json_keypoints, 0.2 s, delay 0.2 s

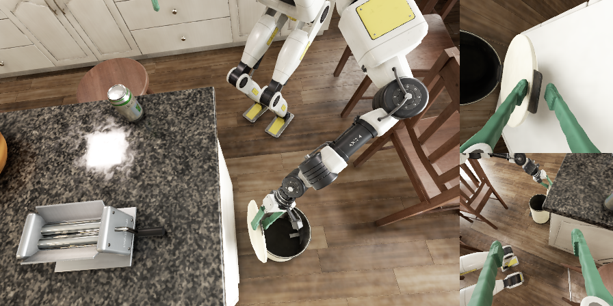R 408 -86 1087, 19 65 -73, 96 -27 1, 124. L 716 485 607, 58 -12 -81, 65 -53 54, 32. Camera 846 586 1566, -26 -36 -90, -65 75 -11
{"right": {"points": [384.7, -164.6, 1174.9, 338.3, -67.0, 1086.0, 477.1, -105.3, 1088.1]}, "left": {"points": [647.4, 499.4, 704.4, 733.4, 471.0, 621.5, 699.5, 498.6, 593.2]}}

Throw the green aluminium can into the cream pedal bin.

{"right": {"points": [383.9, -164.8, 1175.2, 337.5, -67.2, 1086.4, 476.3, -105.4, 1088.5]}, "left": {"points": [673.9, 478.0, 704.6, 760.1, 448.5, 621.6, 723.0, 478.5, 591.5]}}
